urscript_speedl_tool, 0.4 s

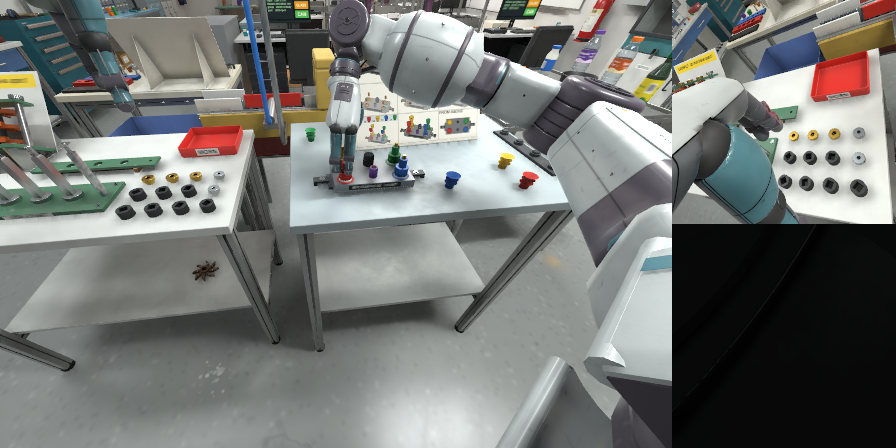R 22 303 509, -1 100 0, -22 0 -97, 23, tips 21 36 153, 33 80 155, 9 79 155. L -333 116 411, 0 100 0, 62 0 -78, 119, tips 22 14 152, 30 -130 154, 6 -130 154. Base. Camera 380, 0 71 71, 100 0 0

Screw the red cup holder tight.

speedl(in_tool([-0.001, 0.001, -0.002, 0.00, 0.00, -0.02]), a=5) # right
rq_move(207) # right
set_thumb([0.000, 0.000, 0.000]) # right
set_index([0.000, 0.000, 0.000]) # right
set_middle([0.000, 0.000, 0.000]) # right
speedl(in_tool([0.000, 0.000, 0.000, 0.00, 0.00, 0.00]), a=5) # left
rq_move(0) # left
set_thumb([0.000, 0.000, 0.000]) # left
set_index([0.000, 0.000, 0.000]) # left
set_middle([0.000, 0.000, 0.000]) # left
set_base([0.000, 0.000, 0.000])
